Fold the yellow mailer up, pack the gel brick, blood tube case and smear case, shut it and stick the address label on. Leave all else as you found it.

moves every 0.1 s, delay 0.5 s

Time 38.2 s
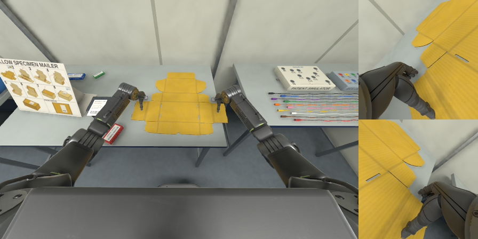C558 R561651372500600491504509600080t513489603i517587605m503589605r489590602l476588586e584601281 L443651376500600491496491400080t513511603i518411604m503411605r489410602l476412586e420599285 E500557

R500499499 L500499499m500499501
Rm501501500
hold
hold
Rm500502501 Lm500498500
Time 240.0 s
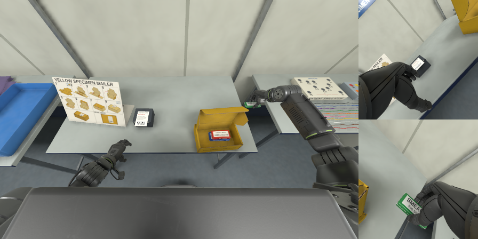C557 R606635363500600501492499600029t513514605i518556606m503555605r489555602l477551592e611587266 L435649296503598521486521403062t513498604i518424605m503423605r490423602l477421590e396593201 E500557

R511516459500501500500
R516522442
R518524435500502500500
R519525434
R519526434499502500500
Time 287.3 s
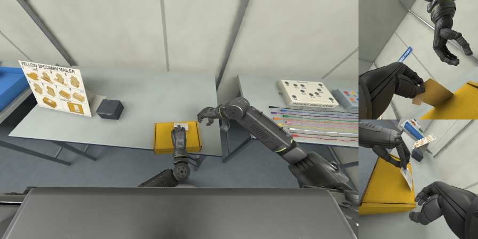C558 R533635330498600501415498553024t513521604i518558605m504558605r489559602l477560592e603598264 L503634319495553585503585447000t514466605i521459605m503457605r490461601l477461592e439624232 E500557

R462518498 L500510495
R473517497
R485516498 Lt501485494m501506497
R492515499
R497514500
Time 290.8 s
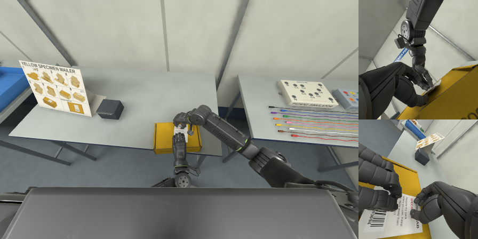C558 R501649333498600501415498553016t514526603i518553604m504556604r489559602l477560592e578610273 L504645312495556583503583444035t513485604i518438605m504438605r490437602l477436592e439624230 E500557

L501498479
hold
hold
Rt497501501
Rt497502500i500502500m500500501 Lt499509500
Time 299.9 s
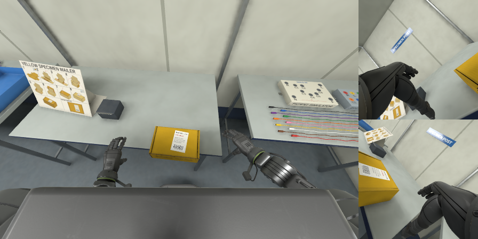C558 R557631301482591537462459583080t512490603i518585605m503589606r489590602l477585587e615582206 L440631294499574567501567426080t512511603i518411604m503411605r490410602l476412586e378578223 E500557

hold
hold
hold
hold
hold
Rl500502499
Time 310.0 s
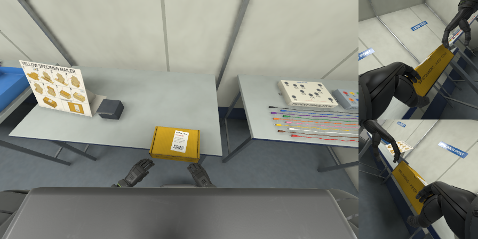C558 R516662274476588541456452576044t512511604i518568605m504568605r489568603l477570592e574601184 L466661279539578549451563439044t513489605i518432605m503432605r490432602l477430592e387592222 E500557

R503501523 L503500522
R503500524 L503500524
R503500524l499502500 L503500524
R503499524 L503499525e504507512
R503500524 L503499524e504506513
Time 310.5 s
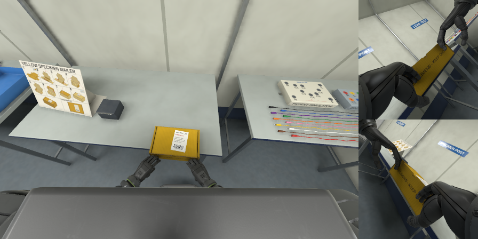C558 R516663280476588541456452576044t512511604i518568605m504568605r489568603l477569592e575605188 L471664285538578550453563438044t513489605i518432605m503432605r490432602l477430592e392598222 E500557

R503500524 L503499524
R503500523l499501499 L503500523
R503500522 L503500522
R502499519 L502500519
R502500515 L502500515
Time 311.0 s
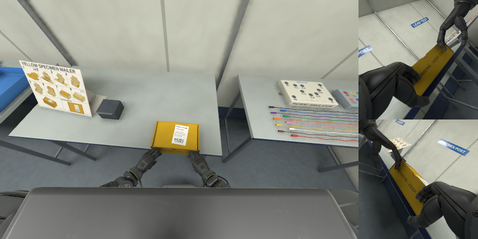C558 R517663289476588541456452576044t512511604i518568605m504568605r489568603l477569592e577610196 L472665294538578550453563438044t513489605i518432605m503432605r490432602l477431592e394601225 E500557

R502500510 L501499510l500499499
R501499503 L500499503
R500493493 L497495492
R498484483t500503500i500497500m500497500r500497500l500495501 L492490483500499500500t500503500i500497500m500497500r500498500l500498500
R494470485t500505500i500495500m500495500r500495500l500493501 L480480482498495501500t500509500i500492500m500492500r500492500l500492500
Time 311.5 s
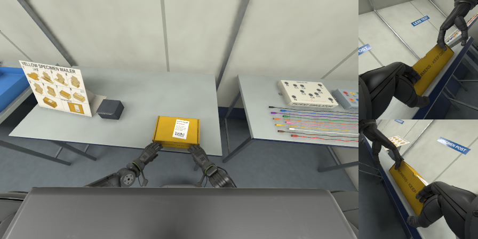C558 R518663298476588541456452576044t512511604i518568605m504568605r489568603l477570591e579613204 L473665303538578550453563438044t513489605i518432605m503432605r490432602l477431592e395604230 E500557

R490456492i500495500m500495500r500495500 L468470487497489502500t500513500i500488500m500488500r500487500l500489498e483476467
R487447502t500504500i500495500m500495500r500494499l500495500 L458463493495484503500i500490500m500490500
R487445506t500504500i500495500m500495500r500494499l500496500 L453458497494481503500
R491459506t500504500i500496500r500496500 L450457500494480503500
Rt500504500i500497500 L449456500494480503500
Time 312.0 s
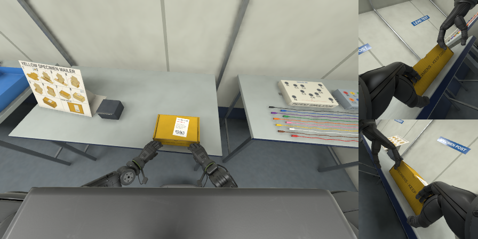C558 R518662298476588541456452576043t512512604i518567605m504567605r489568603l476570591e580613204 L472663303538578550453563438045t513489605i518432605m503432605r490431602l477429591e395603229 E500557

Rt501508498i500496499m500498499 L449456501494480503500
Rt500501500i500499500m500499500 L452458500494480503500l499499500
Rt500505499i500497500m500498500 L466469501496485503500
Rt501511497i500494498m500497499
Rt500498500i500501500m500501500
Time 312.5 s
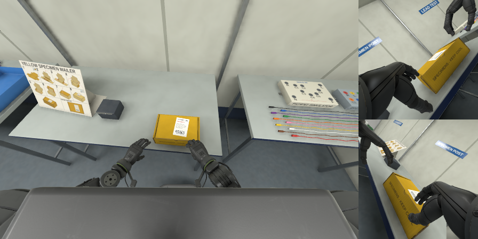C558 R514643298476588541456452576028t513518604i518559605m504559605r489559602l477561592e580612203 L456649300526582551464557426070t512502605i518419606m503419605r490419602l477419589e387591218 E500557

hold
Rt499492502 L500499499500500500500
hold
hold
hold
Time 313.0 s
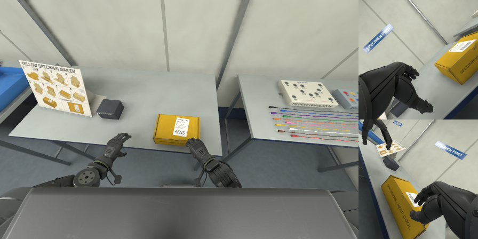C558 R513641298476588541456452576017t513526603i518555605m504556605r489559602l477560592e580613204 L439635300511586549481550416070t512502605i518419606m503419605r490418602l477418589e376570224 E500557

R498500512495497497500
R496500524490494494500
R494499535487491491500
R494500538485490489500
R493499539485489489500
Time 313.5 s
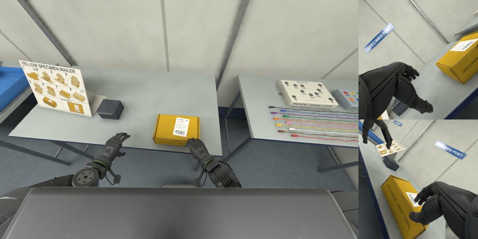C558 R513641298476588541456452576024t513521604i518558605m504558605r489559602l477560592e580613204 L438635300511587549481550416070t512502605i518419606m503419605r490418602l476418589e375569225 E500557

R493500538485489489500
R492502538486487489500
R491507537487486489500
R489511537488485489500
R489514536490486490500
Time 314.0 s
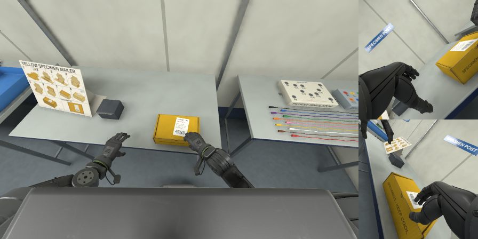C558 R512641307481594529447465577025t513521604i518558605m504558605r489559602l477560592e583618222 L438635300511587549481550416070t512502605i518419606m503419605r490418602l476418589e375569225 E500557

R492518526493490493500
R495521514
R499517504
R501508500500499500500
R502499499
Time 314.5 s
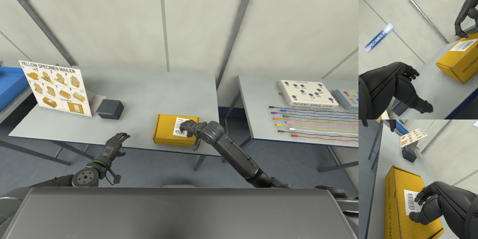C558 R508644321493599508430489571025t513521604i518558605m504558605r489559602l477560592e581618251 L438635300511587549481550415070t512502605i518419606m503419605r490418602l476418589e375569224 E500557

R499493499
R487491497t500505499i500498500m500499500
R475493495t500500501i500500501
R475502494t500499500i500501500
R484510496i500501500
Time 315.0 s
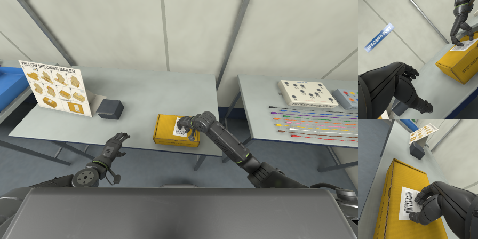C558 R506649328499600501424498565025t513521604i518558605m504558605r489559602l477560592e577617261 L438635300511587549481550416070t512502605i518419606m503419605r490418602l476418589e375569225 E500557

R494512498t500499500
R499506499
R501498499
R501493498
R500491491
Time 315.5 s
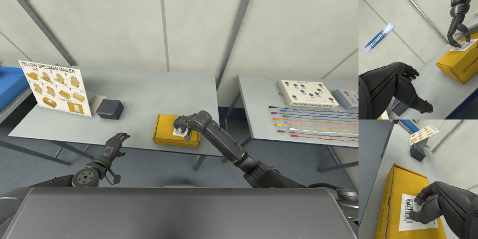C558 R501648327499600501423499564023t513522605i518558606m504558605r489559602l477560592e573617262 L438635300511587549481550415070t512502605i518419606m503419605r490418602l476418589e375569224 E500557

R500493484
R500502483
R501511488
R501512495
R501507498
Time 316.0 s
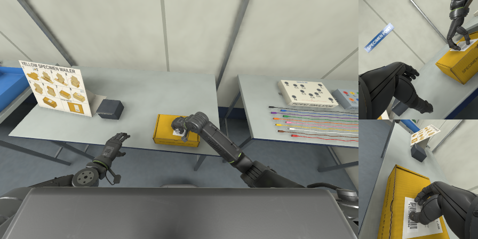C558 R499649326499600501423499564024t512521604i518558605m504557605r489559602l477560592e571618262 L438635300511587549481550415070t512502605i518419606m503419605r490418602l476418589e375569224 E500557

R501498499
R503492499
R514491500
R525493500
R525503499
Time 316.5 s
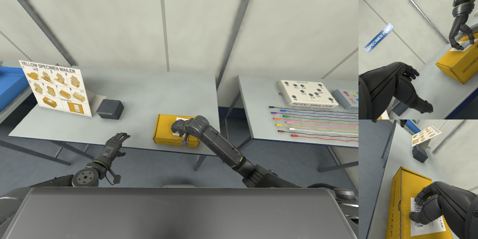C558 R498650322499600501424498564024t512520604i518558605m504557605r489559602l477560592e573619259 L438635300511587549481550416070t512502605i518419606m503419605r490418602l476418589e375569225 E500557

R517511498
R508511499
R503506500
R502495500
R504485499500501500500t500496500i500503500m500504500r500503500l500503500
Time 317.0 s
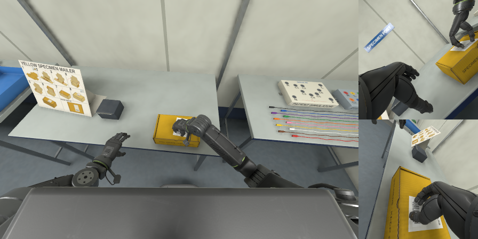C558 R502648322499600501424498564024t512521604i518558605m504557605r489559602l477560592e575618259 L438635300511587549481550415070t512502605i518419606m503419605r490418602l476418589e375569224 E500557

R517476493502507502500t500489500i500509500m500509501r500508500l500508500
R533470485504513504500t500486500i500513500m500514501r500512500l501511500
R547469477506519505500m500511500r500511500
R554470473507521506500t500501500i500499500m500500499r500501500l500500499e537492445
R558475470509521507500t500498500i500501500m500502500r500502500l500503500
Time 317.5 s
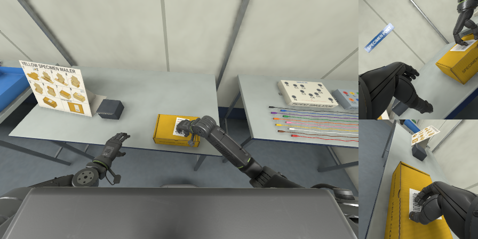C558 R506649322499600501423498564024t513521604i518559605m504557605r489559602l477560592e578617258 L438635300511587549481550416070t512502605i518419606m503419605r490418602l476418589e375569225 E500557

R560480468511519508500t500493500i500507500m500507500r500507500l499508498
R561485465514518508500t500486500i500514500m500514500r500514500l500513496
R561488463516516508500t500483499i500514500m500517500r500514499l500510496
R561490462517515508500t500487498i500510499m500513500r500513499
R558492463516514507500i500507499l499506497
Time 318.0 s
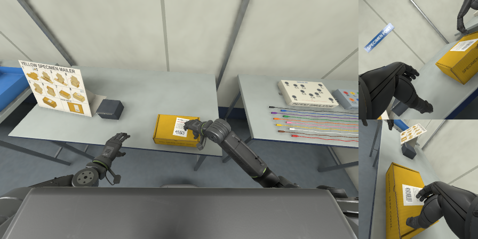C558 R517639317494600507436491576049t513508604i518570605m504570605r489571603l477571592e588616247 L438635300511587549481550416070t512502605i518419606m503419605r490418602l476418589e375569224 E500557

R543494472512510505500l499505497
Rt500499500 L500500500
hold
hold
hold
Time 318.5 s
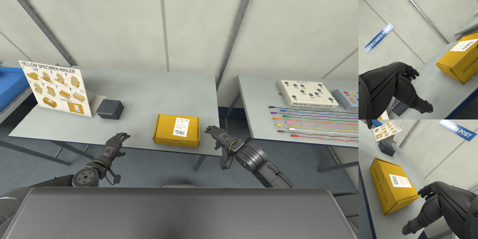C558 R541633305487595527459470586080t513492604i518586605m503587606r489586602l477583588e603603215 L438635300511587549481550416070t512502605i518419606m503419605r490418602l476418589e375569224 E500557

hold
hold
hold
hold
hold
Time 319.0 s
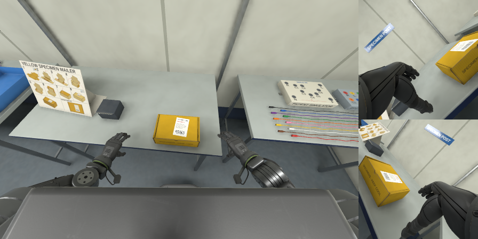C558 R551631298485591538468459585080t513489603i518589604m503589605r489590602l477585587e604592198 L438635300511587549481550416070t512502605i518419606m503419605r490418602l476418589e375569225 E500557

hold
hold
hold
hold
hold
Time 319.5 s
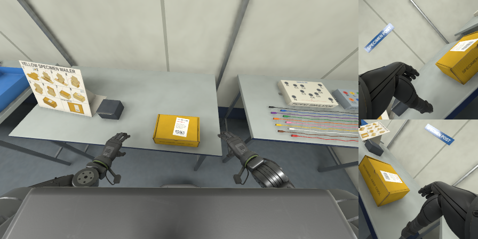C558 R551631298485591538468459585080t513490603i518589604m503589605r489590602l477585587e604592198 L438635300511587549481550416070t512502605i518419606m503419605r490418602l476418589e375569225 E500557

hold
hold
hold
hold
hold
